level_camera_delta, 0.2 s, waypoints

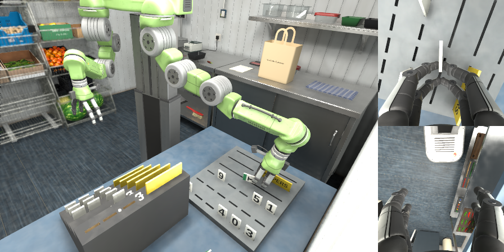R -456 515 911, 0 100 0, 83 0 -56, 126, tips 18 -74 147, 18 74 147, -18 74 147, -18 -74 147. L 297 620 627, -21 97 13, 47 -1 88, 0, tips 19 7 146, 18 -9 146, -18 -5 145, -18 5 145. Base. Camera 678, 2 52 85, 100 -4 0

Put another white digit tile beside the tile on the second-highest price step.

R500500500 L500491500500500500500t500482491i500526486m500522487r500478487 B500500500
